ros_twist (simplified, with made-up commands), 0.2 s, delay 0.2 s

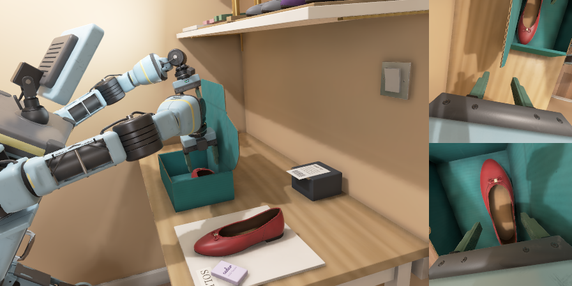R 620 25 92, 11 15 -98, 99 3 11, 85. L 674 302 243, 19 -24 -95, -98 0 -20, 48. Base. Camera 374 -1034 504, 25 92 -30, 95 -29 -9

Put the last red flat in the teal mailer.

right_twist: {linear: {x: -0.026, y: -0.153, z: 0.043}, angular: {x: -0.06, y: 0.06, z: 0.67}}
right_gripper: {position: 0.090}
left_twist: {linear: {x: 0.000, y: 0.000, z: 0.000}, angular: {x: 0.00, y: 0.00, z: 0.00}}
left_gripper: {position: 0.048}
cmd_vel: {linear: {x: 0.000, y: 0.000}, angular: {z: 0.00}}
